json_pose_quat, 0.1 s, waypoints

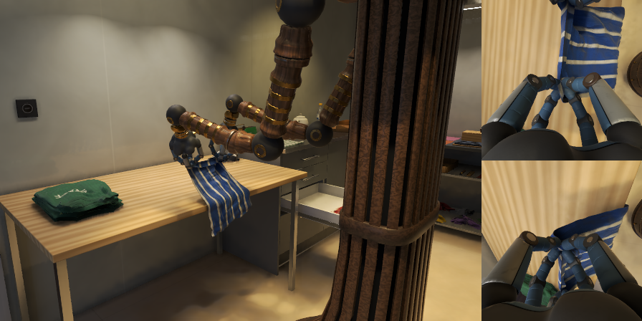R 737 -71 966, 35 0 -94, -66 71 -25, 11, tips 0 -16 174, 12 1 172, -1 15 173, -14 -3 173. L 737 117 964, 33 -46 -83, -73 -68 9, 2, tips 0 13 175, 9 -1 172, -2 -8 172, -10 5 174. Base. Camera -472 1038 1319, 68 -70 -22, -72 -69 0
{"right": {"position": [0.737, -0.071, 0.966], "rotation": [0.163, -0.377, 0.909, -0.069], "gripper": 0.011, "thumb": [0.000, -0.016, 0.174], "index": [0.012, 0.001, 0.172], "middle": [-0.001, 0.015, 0.173], "ring": [-0.014, -0.003, 0.173]}, "left": {"position": [0.737, 0.117, 0.964], "rotation": [0.155, 0.882, -0.368, 0.251], "gripper": 0.002, "thumb": [0.000, 0.013, 0.175], "index": [0.009, -0.001, 0.172], "middle": [-0.002, -0.008, 0.172], "ring": [-0.010, 0.005, 0.174]}, "base": [0.000, 0.000, 0.000]}

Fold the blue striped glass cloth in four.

{"right": {"position": [0.739, -0.071, 0.965], "rotation": [0.162, -0.378, 0.909, -0.069], "gripper": 0.000, "thumb": [0.000, 0.005, 0.159], "index": [-0.018, 0.000, 0.149], "middle": [0.000, -0.016, 0.151], "ring": [0.015, 0.000, 0.151]}, "left": {"position": [0.738, 0.117, 0.963], "rotation": [0.155, 0.882, -0.368, 0.250], "gripper": 0.000, "thumb": [0.000, -0.010, 0.158], "index": [-0.020, -0.001, 0.148], "middle": [0.000, 0.022, 0.148], "ring": [0.022, 0.000, 0.147]}, "base": [0.021, 0.000, 0.000]}
